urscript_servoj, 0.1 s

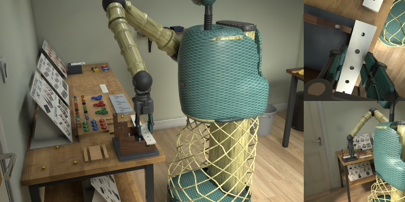R joints 128 0 56 115 -60 -48 11, 513 182 77, 0 0 -100, -98 18 0, 39. Torso joints 541. Base. Camera 1031 1366 711, -40 -84 -36, -90 44 -3
servoj([2.2355, -0.0022, 0.9734, 2.0075, -1.0470, -0.8444, 0.2001])
rq_move(165)
set_torso([0.541])
set_base([0.000, 0.000, 0.0000])

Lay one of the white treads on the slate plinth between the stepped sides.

servoj([2.2292, -0.0150, 0.9577, 2.0098, -1.0609, -0.8231, 0.2110])
rq_move(188)
set_base([0.000, 0.000, -0.0002])
